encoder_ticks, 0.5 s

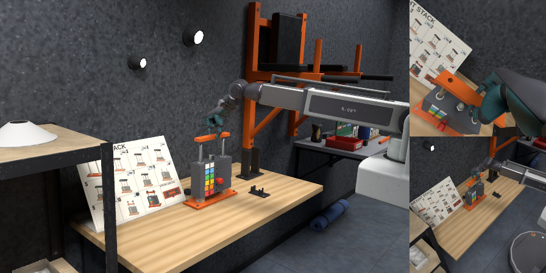R joints -26 96 132 -10 -60 20, 706 303 289, 0 3 -100, 99 15 1, 10, tips 15 25 122, 15 67 123, 7 33 70, -8 28 64, -17 31 56. Torso joints 700. Base. Camera -374 1196 586, 77 -60 -21, -61 -79 2
1756,3145,132,1935,1362,2273,10,15,25,122,15,67,123,7,33,70,-8,28,64,-17,31,56,700,0,0,2048

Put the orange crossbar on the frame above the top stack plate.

1756,3140,131,1934,1367,2274,0,17,42,117,18,52,120,7,32,71,-8,28,63,-17,31,57,700,0,0,2048
